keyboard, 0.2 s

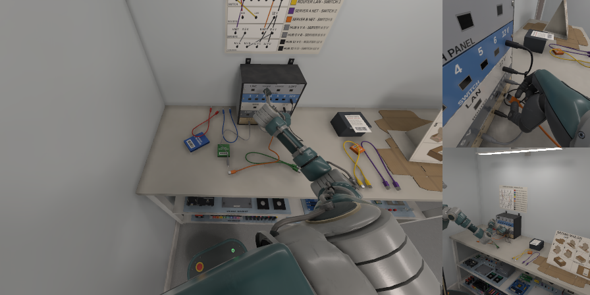R 271 564 551, 1 85 53, 100 -3 3, 3, tips 19 33 107, 18 57 108, 6 45 63, -10 43 55, -22 42 50. Base. Camera 633, 0 82 57, 100 0 0

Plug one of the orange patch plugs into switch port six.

> x3 thumb -1 -5 4 index -1 5 4 middle 0 0 -1
